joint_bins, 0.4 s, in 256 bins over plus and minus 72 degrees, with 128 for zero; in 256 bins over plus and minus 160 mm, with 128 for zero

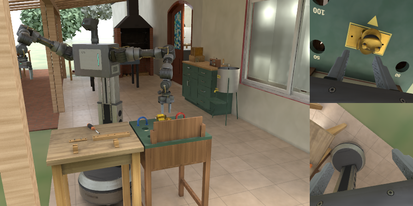R joints 131 40 -128 108 -72 26 152, 499 -333 405, 0 0 -100, 0 -100 0, 110. L joints 70 107 -105 102 -56 -1 -54, 180 679 150, 0 0 -100, -67 74 0, 45. Torso joints 882. Base. Camera 1910 1307 747, -89 -37 -28, -38 92 -1

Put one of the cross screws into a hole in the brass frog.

128 128 128 129 128 128 128 255 129 114 130 145 124 116 180 55 128 128 128 128
